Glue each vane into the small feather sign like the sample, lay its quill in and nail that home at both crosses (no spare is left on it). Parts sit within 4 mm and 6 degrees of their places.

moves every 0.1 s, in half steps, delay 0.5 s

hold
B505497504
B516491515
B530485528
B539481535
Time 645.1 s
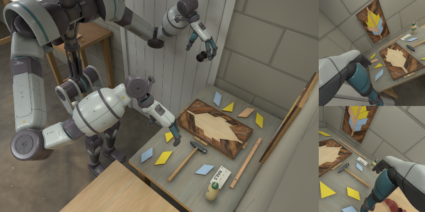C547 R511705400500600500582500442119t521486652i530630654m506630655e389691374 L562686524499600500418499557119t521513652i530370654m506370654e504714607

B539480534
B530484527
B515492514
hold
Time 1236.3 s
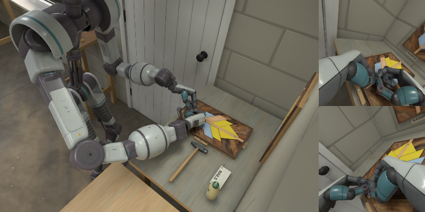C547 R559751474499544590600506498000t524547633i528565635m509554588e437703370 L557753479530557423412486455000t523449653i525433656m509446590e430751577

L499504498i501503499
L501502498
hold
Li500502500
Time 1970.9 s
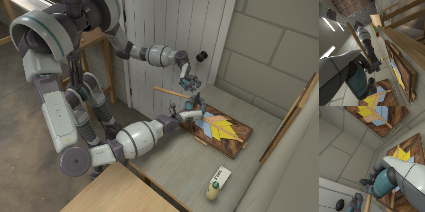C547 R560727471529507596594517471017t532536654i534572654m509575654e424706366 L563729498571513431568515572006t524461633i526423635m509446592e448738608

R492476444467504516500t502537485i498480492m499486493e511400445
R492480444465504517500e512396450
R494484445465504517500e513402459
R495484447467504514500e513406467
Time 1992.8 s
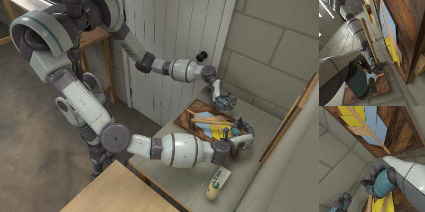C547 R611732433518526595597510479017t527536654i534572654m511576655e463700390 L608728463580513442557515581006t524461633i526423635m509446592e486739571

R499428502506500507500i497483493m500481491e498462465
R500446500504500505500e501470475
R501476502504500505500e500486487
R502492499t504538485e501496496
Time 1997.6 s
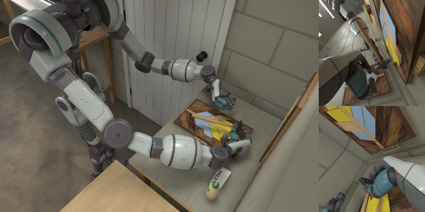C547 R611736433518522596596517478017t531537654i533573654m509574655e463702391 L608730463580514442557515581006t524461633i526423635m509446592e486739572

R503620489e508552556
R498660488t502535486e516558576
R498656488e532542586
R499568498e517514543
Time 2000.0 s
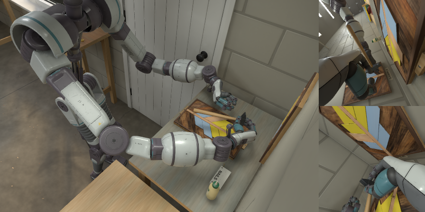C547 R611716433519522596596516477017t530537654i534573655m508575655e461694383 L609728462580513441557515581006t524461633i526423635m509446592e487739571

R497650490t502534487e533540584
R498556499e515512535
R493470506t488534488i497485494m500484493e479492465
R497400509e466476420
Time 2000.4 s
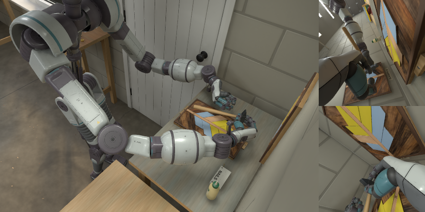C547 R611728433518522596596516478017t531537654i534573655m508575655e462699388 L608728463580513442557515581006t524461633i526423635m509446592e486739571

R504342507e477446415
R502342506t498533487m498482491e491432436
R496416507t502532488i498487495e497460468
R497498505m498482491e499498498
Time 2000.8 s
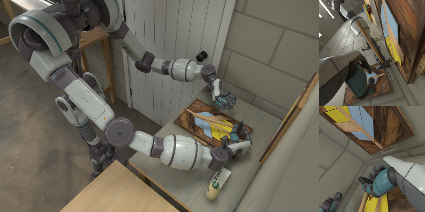C547 R610740432519521596596516478016t537537653i534573655m508574655e464703395 L608730464580513442557515581006t524461633i526423635m509446592e486739572

R501580496t503533488e503536530
R502628487i497486495e511554559
R498654488t504533488e521554577
R497648490e534538586
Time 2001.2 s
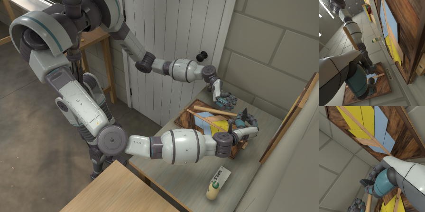C547 R611713434519522596596515477017t529536654i534572654m509575655e461692382 L608728463580513441557515581006t524461633i526423635m509446592e486738571

R498558501t505533487e515512537
R496468507t486533488i498485494m499485493e482494466
R498398509t483534488e466474420
R504340507e477444415
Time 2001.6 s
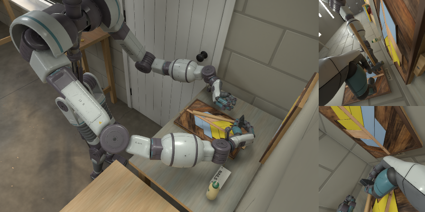C547 R611737432518522596596516478017t530536654i533572654m509574655e463702393 L608729463580513442557515581006t524461633i526423635m509446592e486739572

R500360506t498535487m498483492e491440440
R495484504t502534487e500490494
R496584499t503534487e506536534
R501598498e507542544
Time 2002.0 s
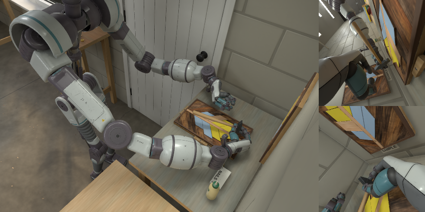C547 R611734433519522596596516478016t532536654i533572654m510574654e462702391 L608730463580514442557515581006t524461633i526423635m509446592e486739572

R504560493t504534487e508522533
R500534494t505534487e509508522
R494530500e504508513
R497514503t505534487e502504506
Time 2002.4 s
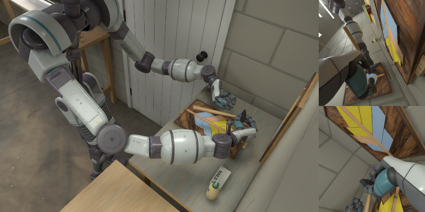C547 R610726433518523596596516478017t530536654i534572654m510575655e462698387 L607729463580513442557515581006t524461633i526423635m509446592e486739572

Re500498500
Rt505534487
hold
hold
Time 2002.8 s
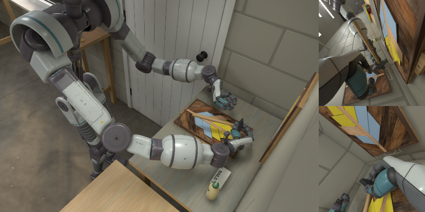C547 R611736432518522596596516478016t533536654i534572654m510573654e463702392 L608729463580513442557515581006t524461633i526423635m509446592e486739571

hold
hold
R498500499
Rt503533488i497485494m498486493
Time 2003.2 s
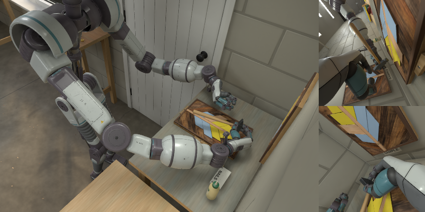C547 R611737432519522596596516478015t535536654i534572654m510572654e463702393 L608729463580513442557515581006t524461633i526423635m509446592e486739571

hold
hold
hold
hold
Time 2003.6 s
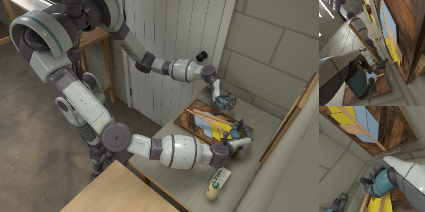C547 R611736432519522596596516478015t535536654i534572654m510571654e463702392 L608729463580513442557515581006t524461633i526423635m509446592e486739571

hold
hold
hold
R501500502
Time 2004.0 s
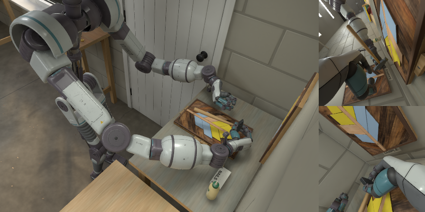C547 R611736432519522596596516478014t536537654i533573654m509571654e463702392 L608729463580513442557515581006t524461633i526423635m509446592e486739571

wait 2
R499500498
hold
R498496499
R494480493
R490462488
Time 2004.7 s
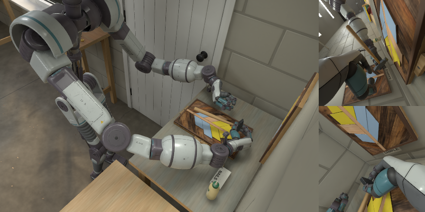C547 R611736432519522596596516478014t537537654i533573654m509571654e463702393 L608729463580513442557515581006t524461633i526423635m509446592e486739571

R488456487
R488464489
R494482493
R499492498
hold
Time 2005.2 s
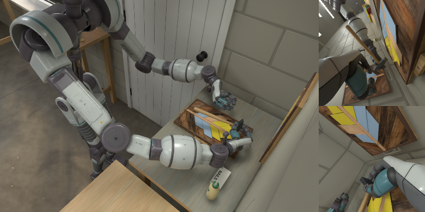C547 R610734431519522596596516478014t537537654i533573654m509571654e461701389 L608729463580513442557515581006t524461633i526423635m509446592e486739571

hold
R490480495495500504500
R481464491489502505500e478464446
R466458483479502508500e464440421
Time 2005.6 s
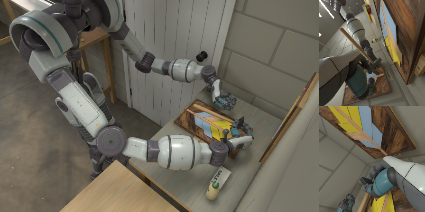C547 R608728429519522596596516478014t537537654i533573654m509571654e459700386 L608729463580513442557515581006t524461633i526423635m509446592e486739571

R450470479470502511500e459424410
R443476475466504512500e456408409
R443476477466504512500e463398419
R445482477467502514500e472396433
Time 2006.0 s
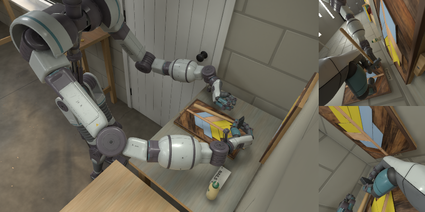C547 R607726429519525595596516477014t537537654i533573654m509571654e457697380 L608729463580513442557515581006t524461633i526423635m509446592e486739571

R446492479467502514500
R448494478467502514500
R448494478467502514500
R446502479465504515500
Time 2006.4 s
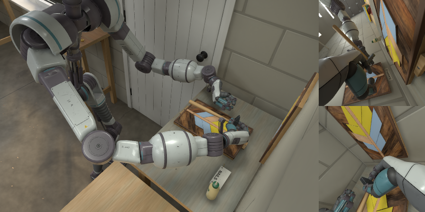C547 R597720424520546587594517470014t537537654i533573654m509570653e448678362 L608728463580513441557515581006t524461633i526423635m509446592e486739571

R446510481465504515500
R448516480467502514500t500532488i498484494m498489495
R448524480467502514500
R449530482467504514500e494478493
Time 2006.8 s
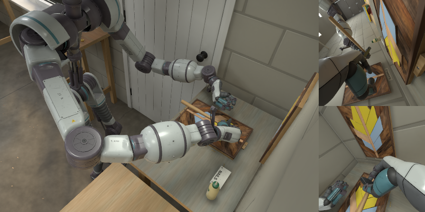C547 R586720418517568572592516463014t538537653i533573654m509570653e443660352 L608729463580513441557515581006t524461633i526423635m509446592e486739571

R449530482467504514500m500491496e499480496
R449538482465502515500e502486499
R447548482465502515500e505496503
R449552484467504514500e507500504
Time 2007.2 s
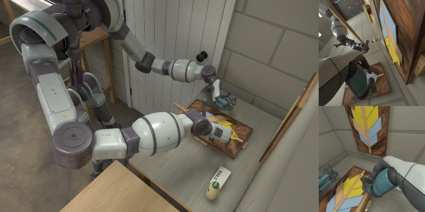C547 R574723413513585551589513456013t539537653i533573654m508569653e439653348 L608729463580513441557515581006t524461633i526423635m509446592e486739571

R451550483469504514500e512502507
R459542487474502512500e512504507
R471534492480502510500t498531489m500492496e512506507
R486536496e513512509
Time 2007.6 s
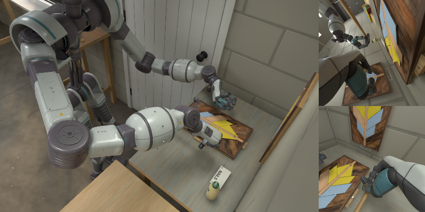C547 R562732407506596528587508451013t539537653i533573654m508568653e438651348 L608729463580513442557515581006t524461633i526423635m509446592e486739571

R496542499e509520508
R500544500e507522508
R501540502501500502500t497529489e507520508
R501526502i498485494m499493496e506514505
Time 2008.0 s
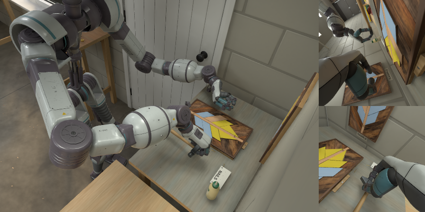C547 R553742403500600507585503447013t540537653i533573654m508568653e440652349 L608729463580513442557515581006t524461633i526423635m509446592e486739571

R498518501e502510501
R498514501e501506502
R500508500t498531489i498483494e501504502
R500504500t499532488m500491496e501502502
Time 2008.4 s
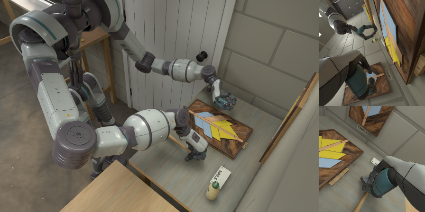C547 R551751402498600503584503447013t540537653i533573654m508568653e442656350 L608729463580513442557515581006t524461633i526423635m509446592e486739571

Ri498482493e500502500
hold
Rt498531488
Rt497530489i498483493m500493496
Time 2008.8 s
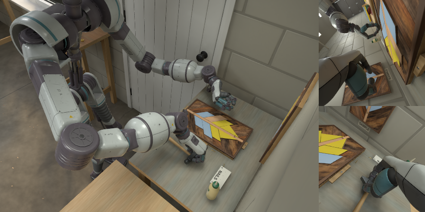C547 R552755402498600503584503447012t540538653i532573654m507568653e442658351 L608728463580513442557515581006t524461633i526423635m509446592e486739571

R500500500
R500504500500500500500t497522493i498487496m500495497
Rt499508498i499496499m500498499
Rt500499500i500501500m499500500
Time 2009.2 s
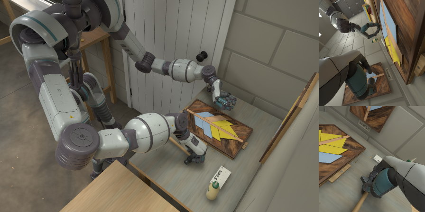C547 R552756402498600503584503447012t541538653i533573654m508568653e442658351 L608729463580513442557515581006t524461633i526423635m509446592e486739571

hold
Rt500499500i500501500m500501500
hold
Rt499498500i500503500m500504500
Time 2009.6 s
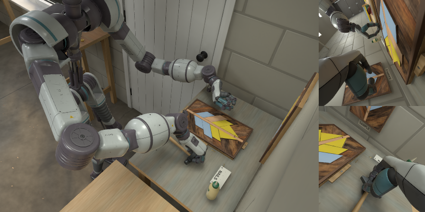C547 R552756402498600503584503447013t541538653i532574655m508568653e442659351 L608729463580513442557515581006t524461633i526423635m509446592e486739571

Rt493494500i500507499m500510500
Rt485490501i501512500m501514501
Rt483486500i501512500m501515501
Rt483487500i501507501m501510501
Rt484491498i501504500
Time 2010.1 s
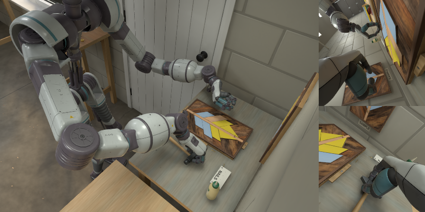C547 R551756402498600504584503447017t542536653i532576655m508570653e442659351 L608729463580513442557515581006t524461633i526423635m509446592e486739571

Rt487496498m501503500
Rt492499499i500502500
Rt497501500i500500501
Rt500502501m500502501
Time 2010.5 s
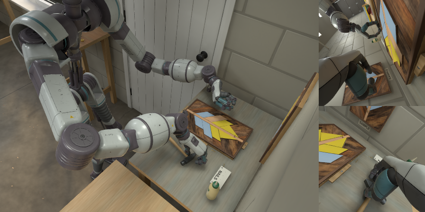C547 R552756402498600503584503446044t525523653i533588654m508587654e442659351 L608729463580513442557515581006t524461633i526423635m509446592e486739571

Rt503503501m500501501
Rt507505501i500500499
Rt507505501m500499500
R500498500
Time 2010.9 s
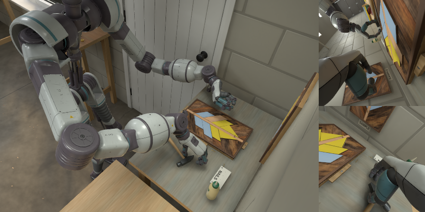C547 R551756402498600503584503446049t513520652i534590655m509589654e442659351 L608729463580513442557515581006t524461633i526423635m509446592e486739571

R500480500500500500500
R501458502t501501500
R503452512493508498500e514476504
R506462521487514498500e534482517
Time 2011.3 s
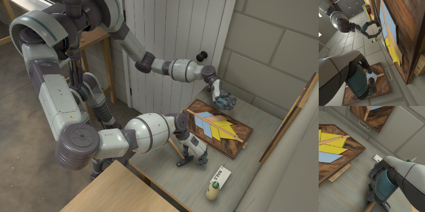C547 R551756402498600503584503447045t519524653i534589654m509590655e442659351 L608729463580513442557515581006t524461633i526423635m509446592e486739571

R507474525485516500500
R508482521488514502500
R505490511492508500500
R503496503
